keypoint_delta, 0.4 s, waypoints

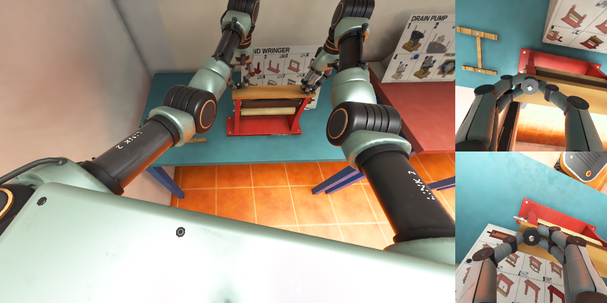R 323 437 520, 0 100 0, -90 0 -44, 19, tips 0 -20 145, 12 17 147, -12 17 146. L 43 436 548, 0 100 0, 98 0 17, 21, tips 0 19 146, 12 -19 147, -12 -19 147. Base. Camera 692, 0 88 48, 100 0 0

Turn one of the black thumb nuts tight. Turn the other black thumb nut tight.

R501500498489500474515500526t500515495i500488496m500489496 L500500500480500477520500523t500484494i500511496m500511496 B500501500
